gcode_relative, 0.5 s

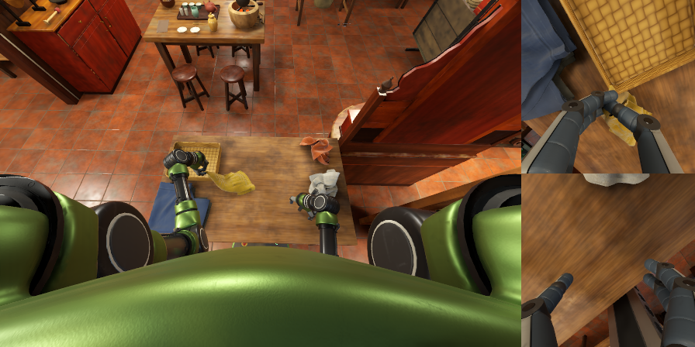R 285 -204 938, -4 -5 -100, -64 -76 7, 100, tips 0 -59 145, 12 58 147, -12 58 147. L 494 310 952, 0 0 -100, 82 -57 0, 0, tips 0 0 143, 12 4 143, -12 -6 147. Base. Head 0 66. Camera 91 1 1811, 41 0 -91, 0 -100 0

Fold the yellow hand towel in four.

T1 G91 G1 X0.0 Y0.0 Z0.0 A0.0 B0.0 C0.0 S100.1
T2 G91 G1 X-2.3 Y-25.7 Z31.2 A0.0 B0.1 C-3.4 S0.6
